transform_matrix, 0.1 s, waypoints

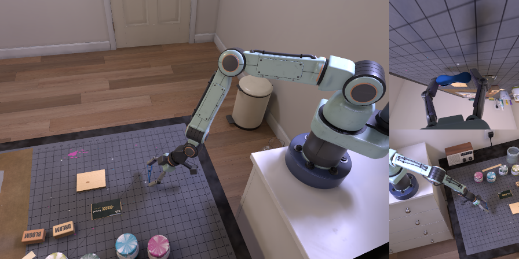R 189 -445 43, 25 -59 -77, 76 62 -23, 63. Camera 630 -103 821, -64 -29 -71, -48 88 7
matrix: -0.606 0.755 0.250 0.189 0.524 0.616 -0.588 -0.445 -0.598 -0.225 -0.769 0.043; gripper: 0.063

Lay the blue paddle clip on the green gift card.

matrix: -0.961 0.033 0.274 0.236 -0.155 0.757 -0.635 -0.460 -0.229 -0.652 -0.722 0.058; gripper: 0.059
